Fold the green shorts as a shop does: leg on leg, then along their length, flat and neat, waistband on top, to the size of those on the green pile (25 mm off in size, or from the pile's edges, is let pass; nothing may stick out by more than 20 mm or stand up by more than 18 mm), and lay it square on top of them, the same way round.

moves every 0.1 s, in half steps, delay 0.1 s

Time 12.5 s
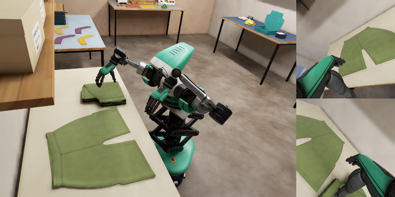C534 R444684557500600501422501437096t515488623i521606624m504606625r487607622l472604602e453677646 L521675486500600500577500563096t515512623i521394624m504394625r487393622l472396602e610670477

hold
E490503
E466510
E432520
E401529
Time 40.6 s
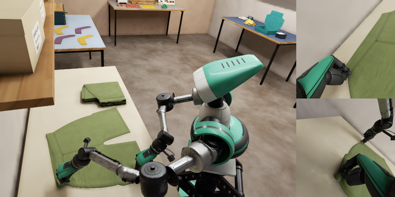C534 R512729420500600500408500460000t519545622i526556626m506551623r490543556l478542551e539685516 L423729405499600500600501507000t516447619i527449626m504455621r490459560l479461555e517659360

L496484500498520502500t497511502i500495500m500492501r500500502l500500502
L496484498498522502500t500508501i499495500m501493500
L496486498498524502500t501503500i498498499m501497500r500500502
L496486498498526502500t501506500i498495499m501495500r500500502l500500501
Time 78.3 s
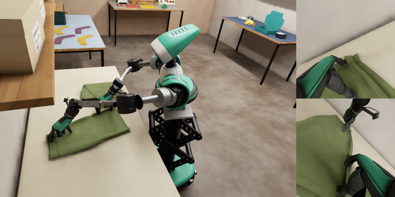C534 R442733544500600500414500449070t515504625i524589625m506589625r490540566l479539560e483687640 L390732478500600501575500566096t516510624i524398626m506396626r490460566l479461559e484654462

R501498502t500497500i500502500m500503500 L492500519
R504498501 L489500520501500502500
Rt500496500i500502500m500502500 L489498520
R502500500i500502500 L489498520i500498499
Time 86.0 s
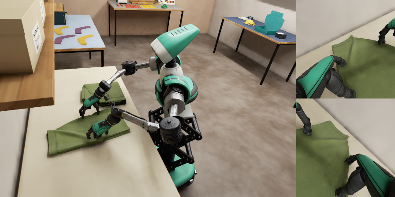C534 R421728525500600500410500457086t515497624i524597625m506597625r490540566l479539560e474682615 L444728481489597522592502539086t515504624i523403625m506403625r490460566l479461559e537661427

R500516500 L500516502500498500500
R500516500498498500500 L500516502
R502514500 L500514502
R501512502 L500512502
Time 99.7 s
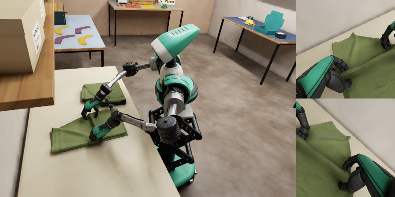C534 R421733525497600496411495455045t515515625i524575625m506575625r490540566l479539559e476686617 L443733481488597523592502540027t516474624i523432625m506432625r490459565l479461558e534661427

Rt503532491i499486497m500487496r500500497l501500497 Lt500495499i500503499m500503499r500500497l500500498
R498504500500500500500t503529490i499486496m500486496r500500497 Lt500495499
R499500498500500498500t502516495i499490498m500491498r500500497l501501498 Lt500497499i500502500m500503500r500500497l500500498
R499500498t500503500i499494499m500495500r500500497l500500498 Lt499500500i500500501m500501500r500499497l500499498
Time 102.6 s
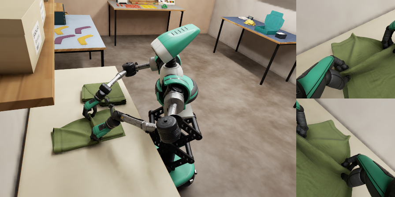C534 R421734525498600497411497455002t518541622i531558624m503558624r490543556l478542551e476685616 L443733481488597523592502540003t518460622i525441625m505442624r490457556l478459551e534661427

Ri490480491 Li495523490
Ri492478490m502481490 Lt504463478m499520490
Ri495476489
Lt504462477i495523489m498520489
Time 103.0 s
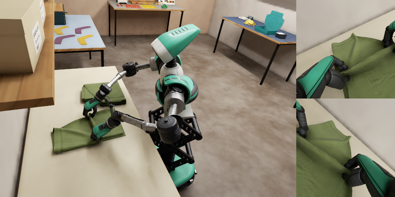C534 R422734524498600497411497455001t515543622i521561625m501557624r490543556l478542551e476685616 L443733481488596523592502540003t518460622i524441625m507442624r490457556l478459551e534661427

Lt504461477
hold
Lm500520489
R500500500 L500504498i497524489
R500496500 L500500498
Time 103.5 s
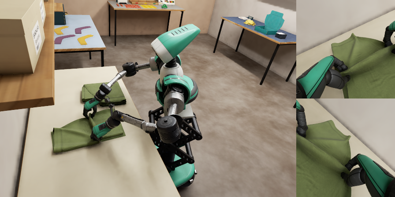C534 R421734525498600497411497455000t519543622i518560625m507556624r490543556l478542551e476685616 L443733482487596523592502540003t517460623i522441626m505442624r490457556l478459551e534661427

R499492498 L501494496
R499486498 L500490498
R500484500 L500486498
R500482500t502536477 L500482500
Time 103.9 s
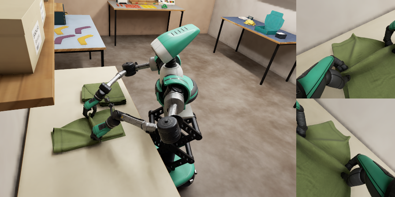C534 R421732524499600497411498455000t519543622i518560625m507556624r490543556l478542551e476685616 L443732481488597523592502540003t517460623i524441626m505443624r490457556l478459551e535661427

R498480500 L500480500
R498480500 L498478500
R500478500 L498478500
R500478500 L500478500
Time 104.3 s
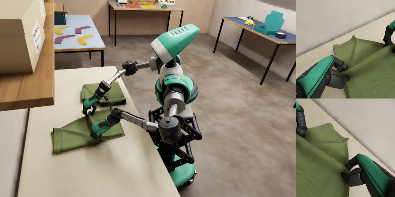C534 R421728524499600497411498455000t519543622i518560625m507556624r490543556l478542551e475683616 L443728481488597523592502540003t517460623i524441626m505443624r490457556l478459551e536660427

R500478500 L500476500
R500476500 L500476500
R498476500 L500476498
R498476500 L500476498
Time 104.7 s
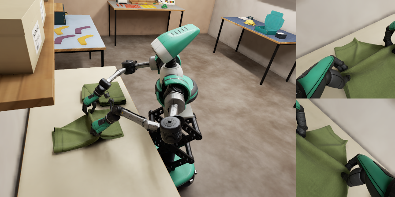C534 R421723524499600497411497455000t519543622i518560625m507556624r490543556l478542551e474681616 L443723481488597523592502540003t517460623i524441626m505443624r490457556l478459551e537660427

R500476500 L500476500
R500476500 L500478500
R500478500 L500478500
R500480500 L498478500
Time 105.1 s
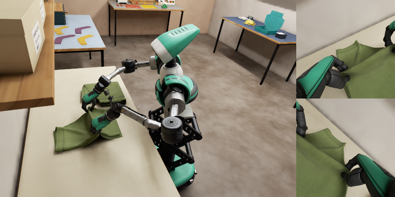C534 R421719524499600497411498455000t519543622i518560625m507556624r490543556l478542551e474678616 L443718481488597523592502540003t517460623i524441626m505443624r490457556l478459551e538660426

R500480500 L500480500
R500480500 L500482498
R500482498e499500496 L500482500
R500484500 L500484500
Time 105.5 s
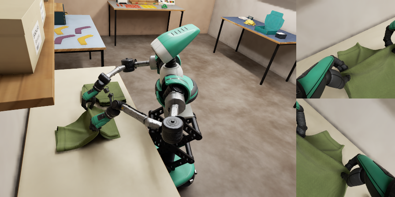C534 R421714524499600497411498455000t519543622i518560625m507556624r490543556l478542551e473676616 L443714481488597523592502540003t517460623i524441626m505443624r490457556l478459551e539660426

R500488500 L500488500
R500488500 L500488500
R500492500
L500496500
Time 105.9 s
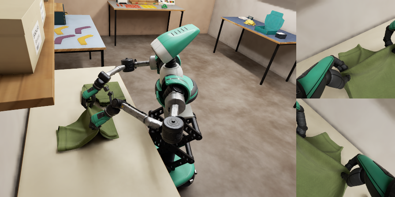C534 R420712524499600497411498455000t519543622i518560625m507556624r490543556l478542551e473676615 L442711480488597523592502540003t517460623i524441626m505443624r490457556l478459551e539660426

L500498500
hold
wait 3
R500490500e500482500 L502490500
R502474500e501452502 L502476500e504480501
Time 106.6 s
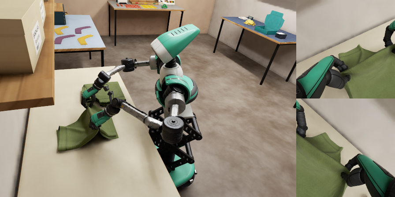C534 R420711524499600497411498455000t519543622i518560625m507556624r490543556l478542551e473676615 L442711480488597523592502540003t517460623i524441626m505443624r490457556l478459551e539660426

R502456500500500502500e505426503 L502458499e504466501
R501448502e508420500 L504448499e504460501
R501448502e511426498 L502446499e504462501
R502458500e511438496 L500458500e501464502
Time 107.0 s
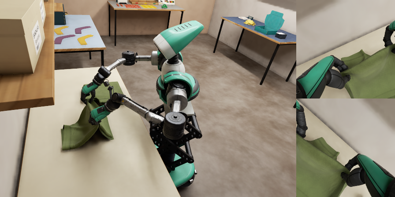C534 R420701524498600497411497455000t519543622i518560625m507556624r490543556l478542551e474662616 L443701480488596523592502540003t517460623i524441626m505443624r490457556l478459551e540653427

R500462500e512442494 L500462500e501464502
R500462502e512442495 L498462500e501464502
R500458500e512438495 L500460500e501464502
R500464500e510440492 L502462500e501466502
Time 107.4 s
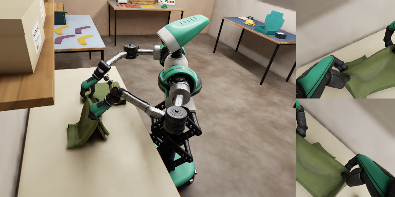C534 R420693524498600497411497455000t519543622i518560625m507556624r490543556l478542551e476649615 L442693481488596523592502540003t517460623i524441626m505443624r490457556l478459551e540646427

R500476500500500498500e510450492 L500474500e501472502
R500492502e505472495 L500492500e500490502
R500502500e502490500
hold
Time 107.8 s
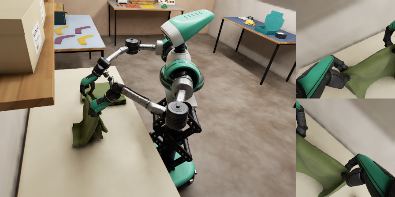C534 R421689524499600497411498455000t519543622i518560625m507556624r490543556l478542551e478638614 L443689481488596523592502540003t518460623i524441626m505443624r490457556l478459551e540640428

hold
hold
hold
hold
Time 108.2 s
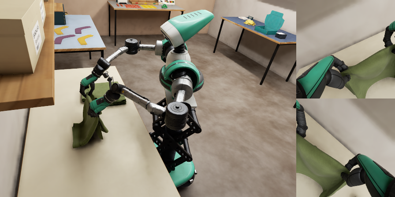C534 R420689524499600497411498455000t519543622i518560625m507556624r490543556l478542551e478639614 L442689481488596523592502540003t518460623i524441626m505443624r490457556l478459551e540641428

hold
hold
hold
hold
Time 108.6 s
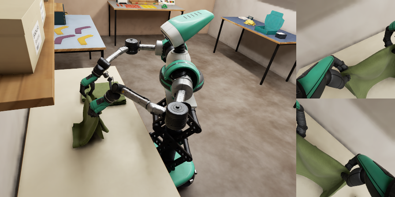C534 R420689524499600497411498455000t519543622i518560625m507556624r490543556l478542551e478639614 L442688481488596523592502540003t518460623i524441626m505443624r490457556l478459551e540640428

hold
hold
hold
hold
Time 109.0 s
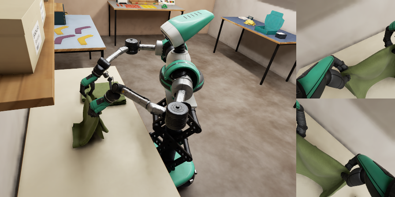C534 R420689524499600497411498455000t519543622i518560625m507556624r490543556l478542551e478639614 L442688481488596523592502540003t518460623i524441626m505443624r490457556l478459551e540640428

hold
hold
hold
hold
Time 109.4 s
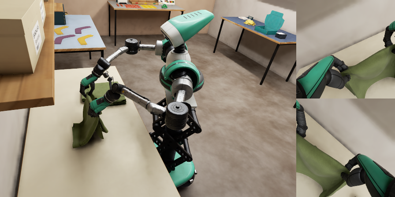C534 R420689524499600497411498455000t519543622i518560625m507556624r490543556l478542551e478639614 L442688481488596523592502540003t518460623i524441626m505443624r490457556l478459551e540640428

hold
hold
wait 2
R501490502 L500492500
R501482502 L500484500
